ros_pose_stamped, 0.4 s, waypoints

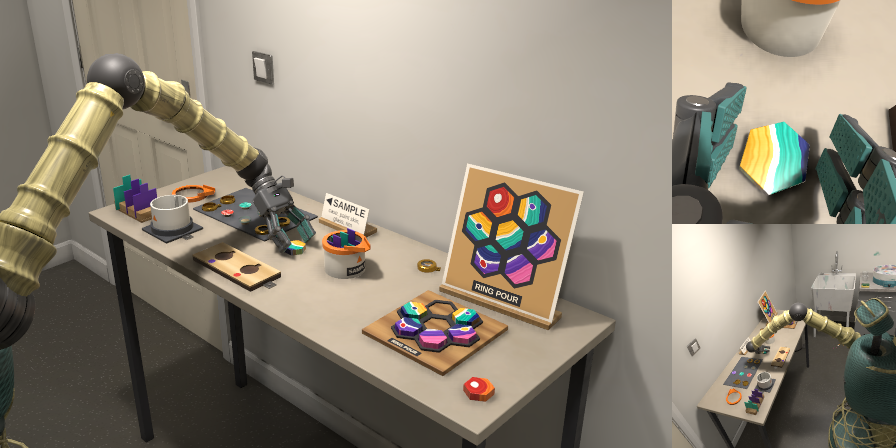R 813 -374 36, -19 -71 -68, -97 26 0, 68. Base. Camera -589 -1414 910, 75 49 -43, 54 -84 -2
pose: {position: {x: 0.8131, y: -0.3742, z: 0.0361}, orientation: {x: 0.558, y: -0.727, z: 0.244, w: 0.318}}
gripper: {position: 0.0680}
base: {forward: 0.0000, left: 0.0000, turn_left: 0.000}

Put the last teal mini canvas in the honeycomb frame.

pose: {position: {x: 0.8131, y: -0.3742, z: 0.0361}, orientation: {x: 0.560, y: -0.725, z: 0.244, w: 0.319}}
gripper: {position: 0.0463}
